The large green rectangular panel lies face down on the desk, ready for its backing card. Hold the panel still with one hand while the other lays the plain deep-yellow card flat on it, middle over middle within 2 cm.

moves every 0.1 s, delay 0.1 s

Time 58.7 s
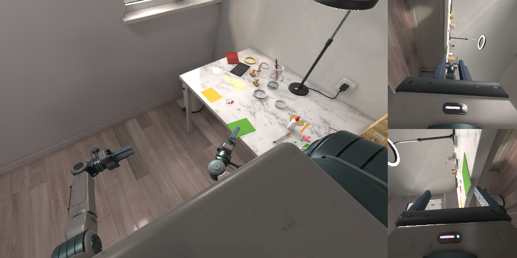C554 R549676364550501587500600499110e567650240 L424676344586500550500400500030e419643243

R513527522
R513518520
R508510513
hold
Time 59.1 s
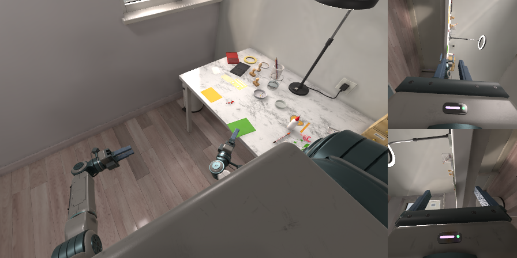C554 R553685369550500587500600500110e566651248 L423676343586500550500400500030e418643243

hold
R501499500
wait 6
R503500499500500500460
R505500499500500500460
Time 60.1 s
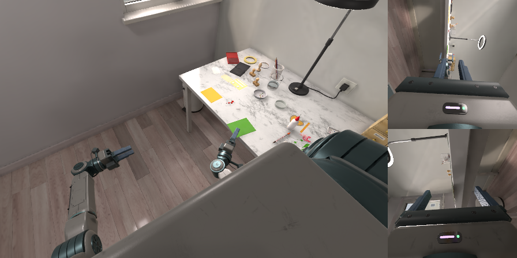C554 R553686371550500587500600500110e567652250 L423676343586500550500400500030e418643243

R505500499500500500460
R503500499500500500460
R501499499500500500460
R500499499500500500460
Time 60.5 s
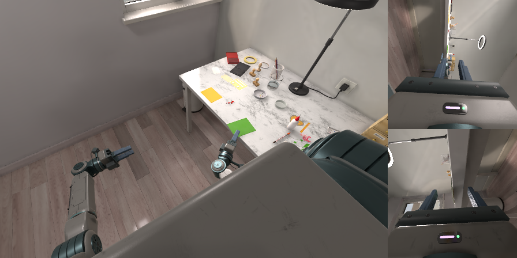C554 R555687371550500587500600500070e568651250 L423676343586500550500400500030e418643243

R500499499500500500460
R500499499500500500460
R500499499500500500462
hold
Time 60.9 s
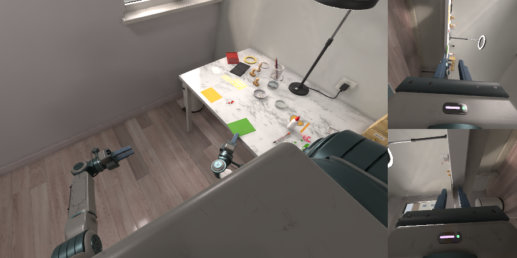C554 R555687371550500587500600499019e568651250 L423676343586500550500400500030e418643243

hold
hold
R499491499
R495483498
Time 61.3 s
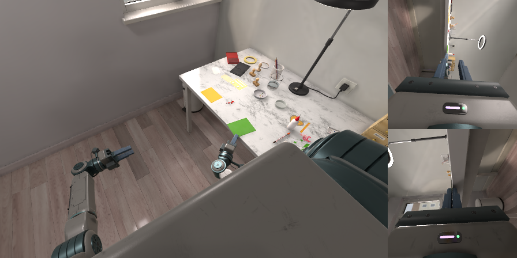C554 R555687371550500587500600500001e568651250 L423676343586500550500400500030e418643243

R483475496500495500500
R470473493501490500500
R457478490501483500500
R449486489501479500500
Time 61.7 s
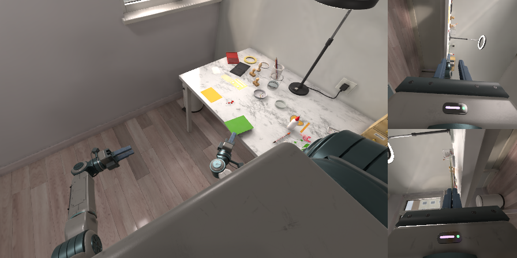C554 R549680369544501590500600499001e568651247 L423676343586500550500400500030e418643243

R444492488501477500500
R443496488502476500500
R442497487503475500500
R442498487504475499500
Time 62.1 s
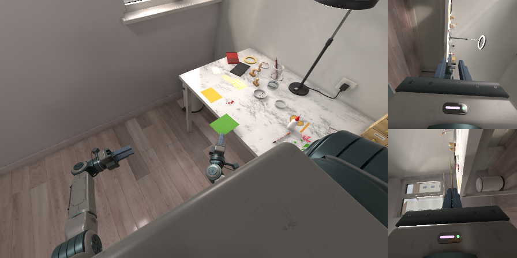C554 R531677366521499598500600501001e563650238 L423676343586500550500400500030e418643243

R442498486505475499500
R443497486507475500500
R443497486507475501500
R443498485507475501500
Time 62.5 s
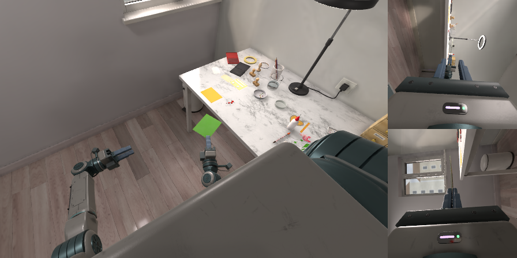C554 R512676362494493600500600507001e559650234 L423676343586500550500400500030e418643243

R443498485507475501500
R443498484507475502500
R443498483506475502500
R443498483504475502500
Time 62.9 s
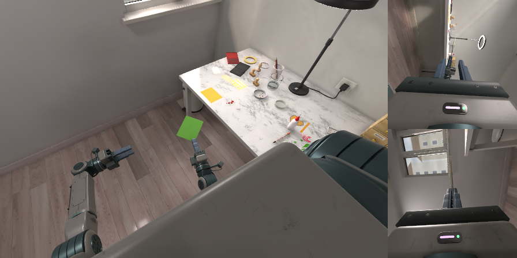C554 R494676357468485594495599514001e555650233 L423676343586500550500400500030e418643243

R444499483501475500500
R445500484498475498500
R447501484494476496500
R450501484492477494500
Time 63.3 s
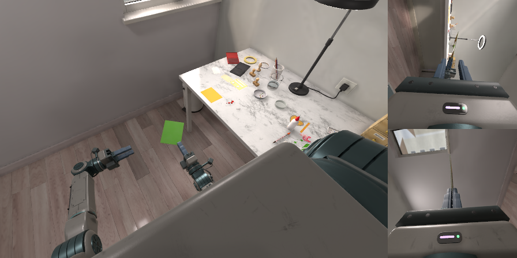C554 R476676352444484581491599513001e550651234 L423676343586500550500400500030e419643243

R452502484491479492500
R456502485491480491500
R463502488493483493500
R472502491496487496500
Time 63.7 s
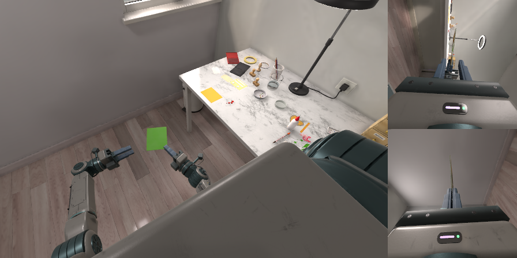C554 R460676347426496567498600503001e545651235 L423676343586500550500400500030e419643243

R483501494498492498500
hold
hold
hold
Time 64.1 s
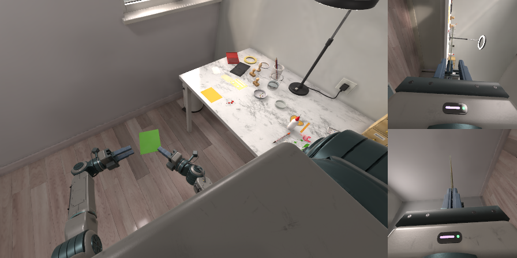C554 R455677345420500560500600500001e543651237 L424676343586500550500400500030e419643243

hold
L506499503
L512500506
L520500510
L524501512
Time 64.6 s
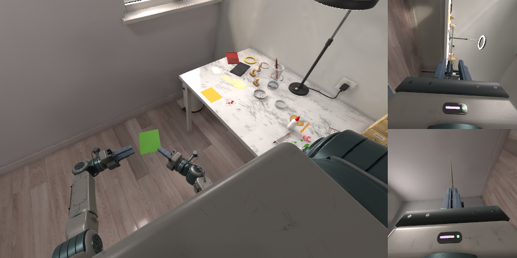C554 R455677345420500560500600500001e543651237 L425676344586500550500400500030e420643243

L524501512
L521501511500501500500
L513500507
hold
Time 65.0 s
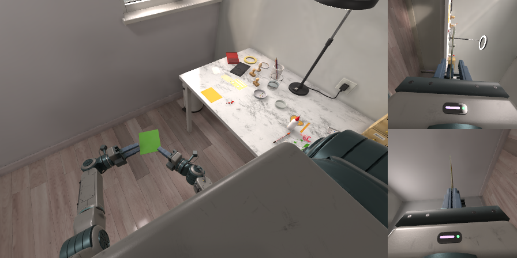C554 R455677345420500560500600500001e543651237 L432676348586500550500400500030e423642246

hold
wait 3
L501499500
L502499500
hold
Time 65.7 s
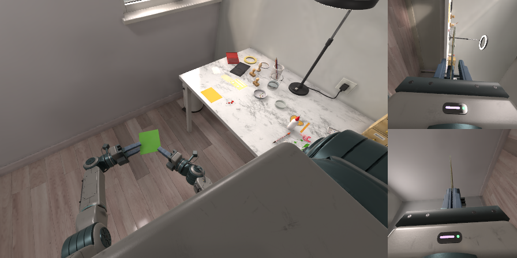C554 R455677345420500560500600500001e543651237 L434677349587500550500400500030e424642247

hold
hold
L500498499500500500470
hold
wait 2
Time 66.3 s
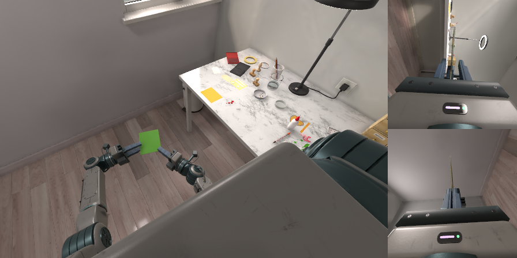C554 R455677345420500560500600500001e543651237 L434676349587500550500400500030e424642247

hold
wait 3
R500499499500500500528
hold
hold
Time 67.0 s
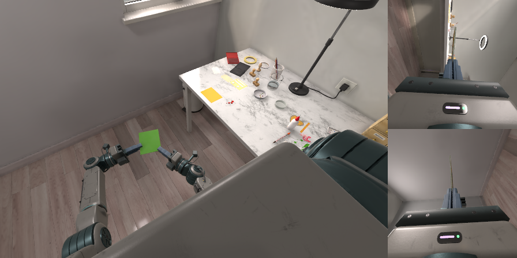C554 R455677345420500560500600500001e543651237 L434677349587500550500400500001e424642247

L501499499
hold
R501499500
hold
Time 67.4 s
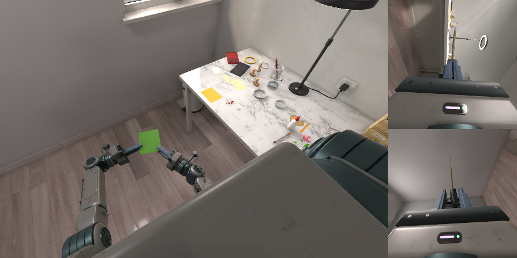C554 R455677345420500560500600500029e543651237 L434677349587500550500400500001e424642247

hold
hold
R508499498500500500540
R517500498500501501540
R526501507501506503540
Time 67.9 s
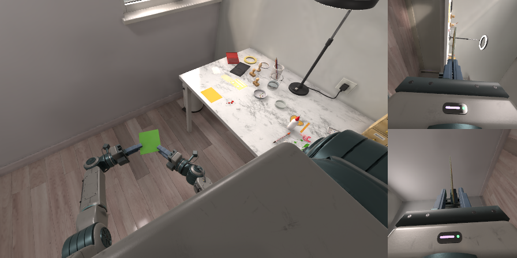C554 R455677345420500560500600500029e543651237 L434677349587500550500400500001e424642247

R531502520503512507540
R529502532506516510540
R525503537508517513540
R522502541509518513500
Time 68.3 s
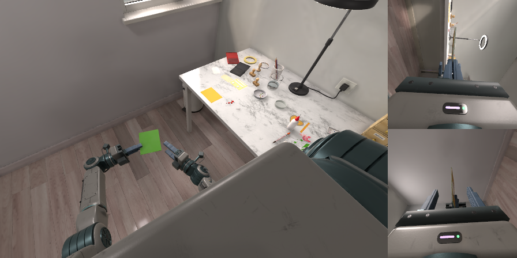C554 R463677350426494567494600503080e548652239 L434677349587500550500400500001e424642248

R522503543508520512500
R523504546505522508500
R524506548501523505500
R524507548496523501500
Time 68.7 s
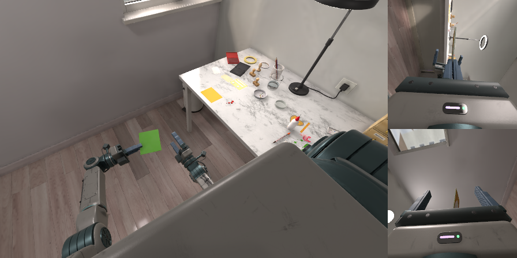C554 R471679363443478580483597514109e545654249 L434677349587500550500400500001e424642247

R524508547491522498500
R522509545487521497500
R521510542485520496500
R519510540483519497500
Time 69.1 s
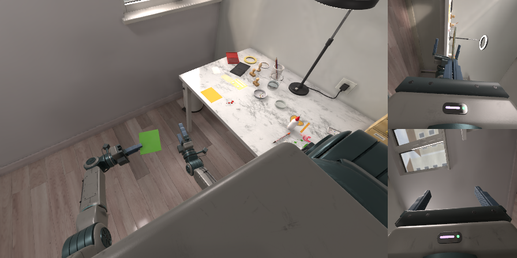C554 R478682379465484592486598512109e541654257 L434677349587500550500400500001e424642247

R518510538482518497500
R518510536482518497500
R518510535482518498500
R519511535482518498500
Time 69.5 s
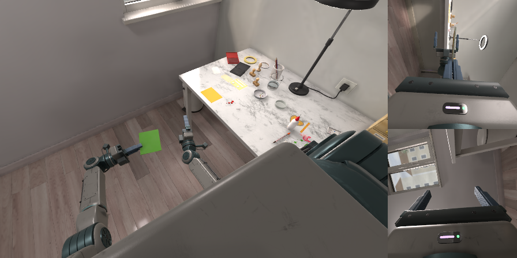C554 R485685392485503599491599496109e538654265 L434677349587500550500400500001e424642247

R519511536483518499500
R520511536483519499500
R522510536484520499500
R525509537485521500500
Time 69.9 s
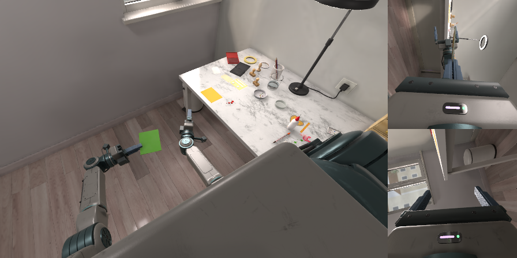C554 R491689404505522598490597479109e533653276 L434677349587500550500400500001e424642247

R528508537487522500500
R533506536489522500500
R537504534491523499500
R540503532492523499500
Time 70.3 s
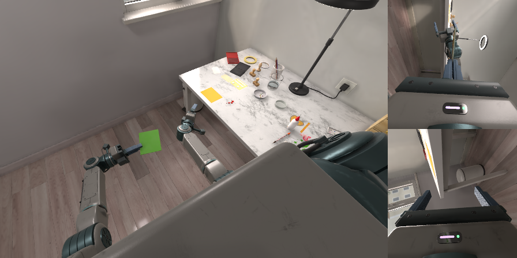C554 R499692416528536589483593468109e528648292 L434677349587500550500400500001e424642247

R539502529493522499500
R533501523494518499500
R525500516496513500500
R515499508498508500500 L500498499
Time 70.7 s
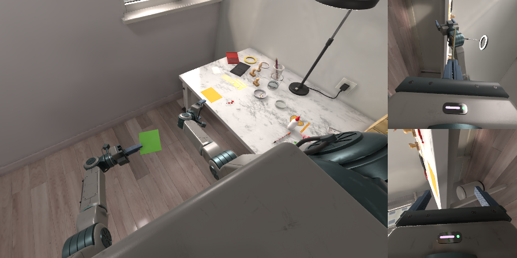C555 R512694426548542577476591465109e525641308 L434677349587500550500400500001e424642247

R507498503499504500500
hold
hold
hold
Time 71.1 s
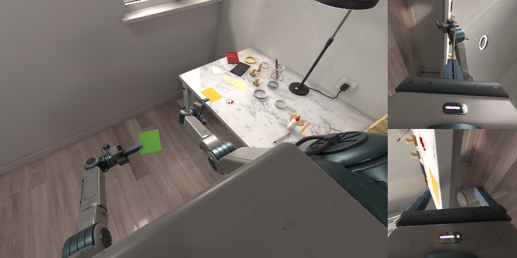C555 R515694429554544572474590465109e525638313 L434677349587500550500400500001e424642247

R504500502
R510501506
R519504511
R525506515
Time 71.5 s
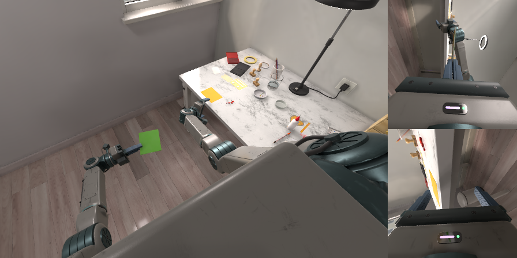C555 R517695430554544572474590465109e525637314 L434677349587500550500400500001e425642247

R524509514
R519510511
R511509507
R505508501
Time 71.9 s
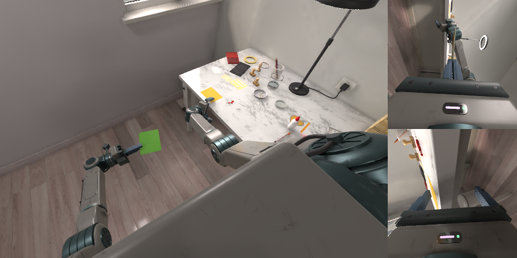C555 R524698434554544572474590465109e527635319 L434677349587500550500400500001e424642247

R499505494
R496502486
R494501478
R493501472
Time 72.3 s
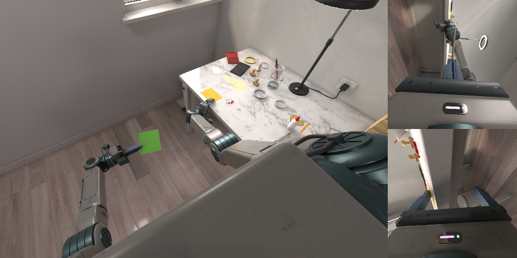C554 R524699433554543572474590465110e527634320 L434677349587500550500400500001e425642247

R493501470
R493501469
R493501472
R493500475
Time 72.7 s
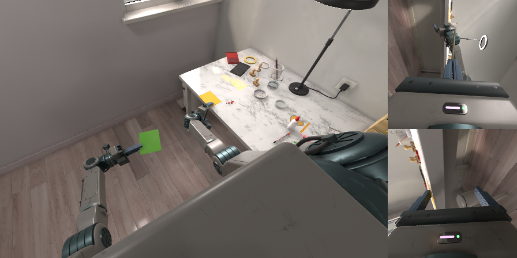C554 R522699425554543572474590465110e529641310 L434676349587500550500400500001e424642247

R495495483500500500500
R498488491502500499500
R500483497507500495500
R500480500512500491500
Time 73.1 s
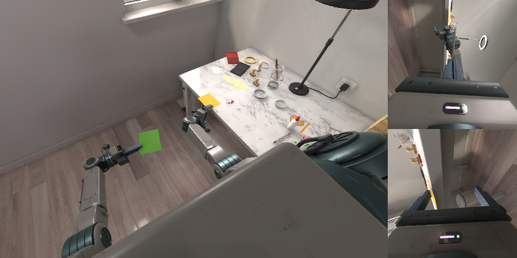C555 R520698419554542573475591466109e530644304 L434677349587500550500400500001e424642247

R499480501516500488500
R499480502518500486500
R498480502519500486500
R498481502518500487500
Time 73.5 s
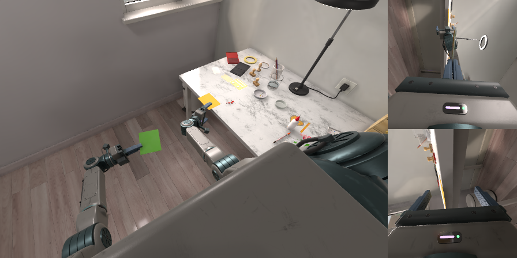C554 R520692420558522578487598482109e528644303 L434677349587500550500400500001e424642247

R498483500515500490500
R498487500511500492500
R499492499
hold
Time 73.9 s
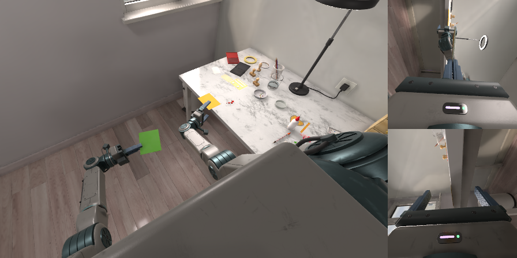C555 R520687421560502580499600498109e525641306 L434677349587500550500400500001e424642247

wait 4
R501498499
hold
hold
R501498498500500500460
R501498497501500500460
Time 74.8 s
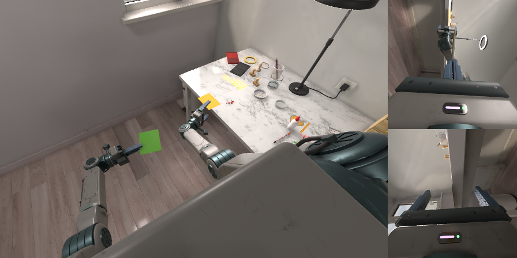C555 R520687421560501580500600499109e524641307 L434677349587500550500400500001e424642247

R501498497501500500460
hold
R500498499500500500460
R500498499500500500460
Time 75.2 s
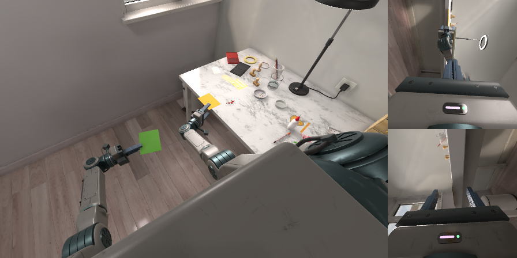C555 R520687420560500580500600500069e524641307 L434677349587500550500400500001e424642247

R500498499500500500460
R500498499500500500460
R500498499500500500460
R500498499500500500460
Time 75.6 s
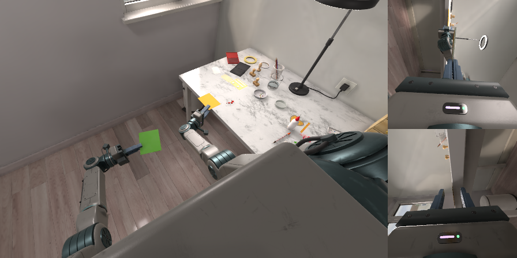C555 R520687420560500580500600500028e524641307 L434677349587500550500400500001e424642247

hold
hold
hold
R498491497
R495484495500499500500
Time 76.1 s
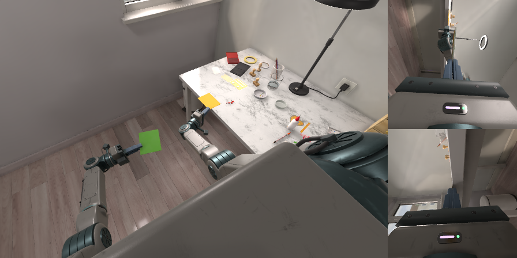C555 R520687420560500580500600500000e524641307 L434677349587500550500400500001e424642247

R489475493500494500500
R484472491500489500500
R481476491500483500500
R480484492501479500500
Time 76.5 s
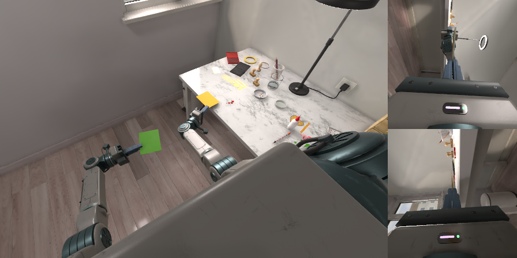C555 R517681419556501583500600499000e527645300 L434677349587500550500400500001e425642247

R481491493501476500500
R482494493501475500500
R482495493500475500500
R481495492500475499500
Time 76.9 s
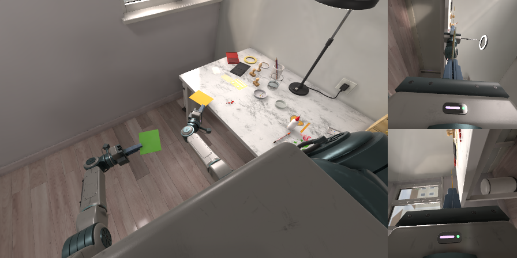C555 R510677417534500594500600500000e534650289 L434677349587500550500400500001e424642247

R481495491500475499500
R481495491500475500500
R481495491500474500500
R481495491500474500500
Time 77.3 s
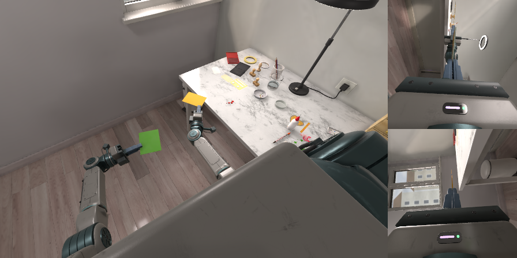C554 R504676414507500600500600499000e543652282 L434677349587500550500400500001e424642247

R481495490501475500500
R481494490501475500500
R482495489501477500500
R484495490500479500500
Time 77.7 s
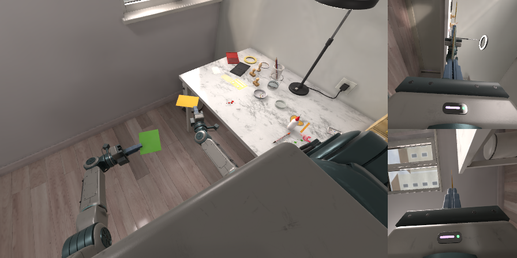C554 R498675411478500598500600500000e551653280 L434677349587500550500400500001e424642247

R487497491499482500500
R489496492499484500500
R489496493500485500500
R489496492500485500500
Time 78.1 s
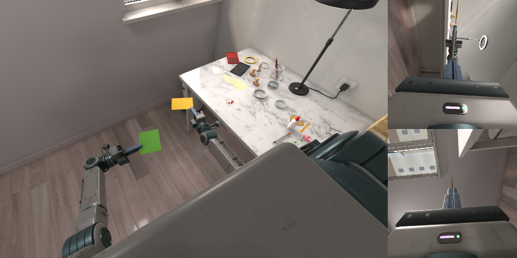C554 R493674409458500591500600500000e556652280 L434677349587500550500400500001e424642247

R487496491500483500500
R485496489500480500500
R484496488500478500500
R483497487500476500500
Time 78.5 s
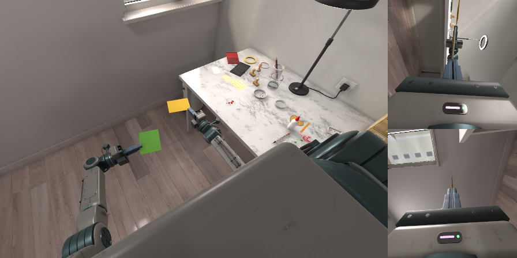C554 R489673406442500582500600500000e560651282 L434677349587500550500400500001e424642247

R483497486499475500500
R483497485499474500500
R483496485499474500500
R484495485500475500500
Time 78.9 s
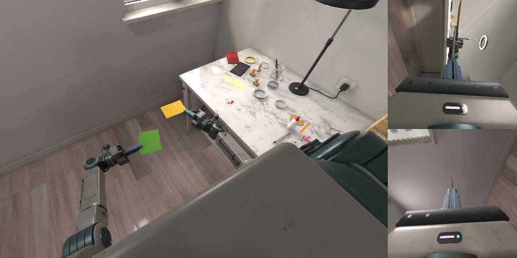C555 R484672402423500563500600500000e563650288 L434677349587500550500400500001e424642247

R484495485500475500500
R484495485500475500500
R485495485500475499500
R485494484500475500500
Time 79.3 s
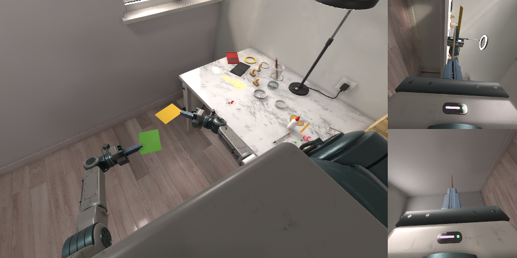C555 R478671398408500539500600500000e563647295 L434677349587500550500400500001e424642247

R486494484500475500500
R486494484500475500500
R487495484500475500500
R487495484501475500500
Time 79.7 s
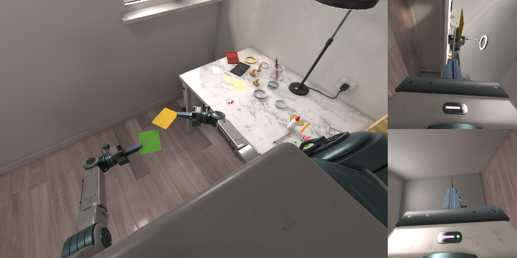C555 R474670393401500512500600500000e558644304 L434677349587500550500400500001e424642247

R486495483500474500500
R485495483500474500500
R482496480500475500500
R478498477501475500500
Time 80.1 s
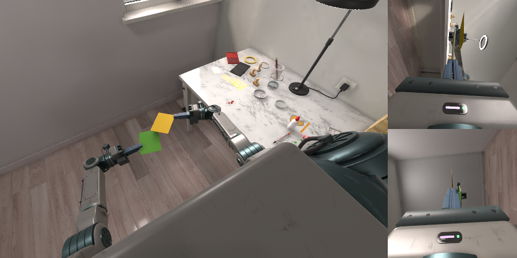C555 R469669388401500484500600500000e550639315 L434677349587500550500400500001e424642247

R472501473501475499500
R467503470501475499500
R467503471500478499500
R473502476500483500500
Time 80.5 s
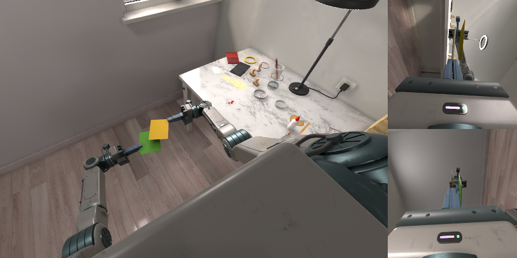C555 R461669380410500457500600500000e536632325 L434677349587500550500400500001e424642247

R482500483500489500500
hold
hold
hold
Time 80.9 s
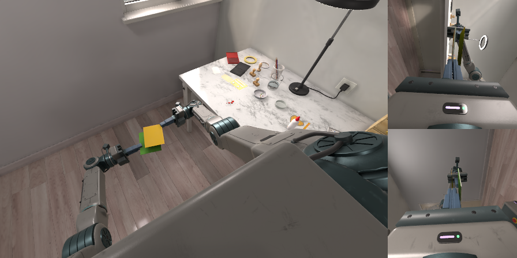C555 R454670374417500444500600500000e526624331 L434677349587500550500400500001e425642246

hold
hold
R500498498
R500499497
R500502495
